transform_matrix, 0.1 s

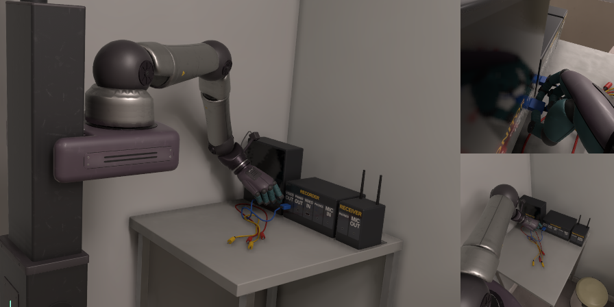R 671 207 32, 49 -1 -87, 4 -100 3, 6, tips 16 31 107, 19 61 109, 6 44 64, -10 42 57, -22 41 51. Base. Camera -484 -1042 556, 60 77 -22, 79 -60 7
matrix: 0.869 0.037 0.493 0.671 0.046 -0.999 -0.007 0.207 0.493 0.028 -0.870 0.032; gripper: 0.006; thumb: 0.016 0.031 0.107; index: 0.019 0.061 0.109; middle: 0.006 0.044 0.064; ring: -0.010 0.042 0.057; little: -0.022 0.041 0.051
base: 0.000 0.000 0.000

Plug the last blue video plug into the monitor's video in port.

matrix: 0.867 0.040 0.497 0.673 0.049 -0.999 -0.004 0.208 0.497 0.028 -0.868 0.032; gripper: 0.012; thumb: 0.017 0.027 0.108; index: 0.018 0.067 0.108; middle: 0.006 0.044 0.073; ring: -0.010 0.041 0.062; little: -0.021 0.040 0.057
